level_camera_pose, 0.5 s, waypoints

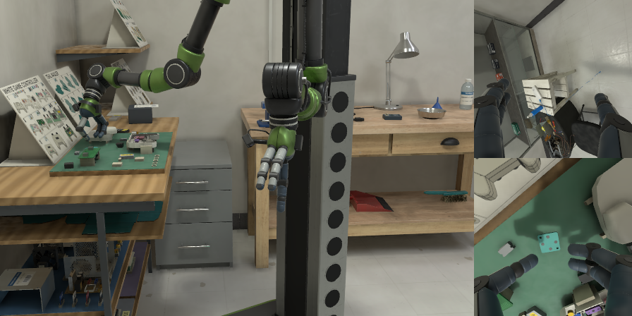R -532 420 1863, 0 100 0, 43 0 90, 40, tips 0 -29 130, 12 28 130, -12 28 131. L 72 343 997, -17 81 -56, 26 59 77, 126, tips 0 75 145, 12 -74 147, -12 -74 147. Base. Camera 474, 0 26 97, 100 1 0
R367605716500600500543500590040t500500500i500500500m500500500 L518586499483581444526559577126t500500500i500500500m500500500 B500500500

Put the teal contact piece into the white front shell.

R365609716500600500534500594040
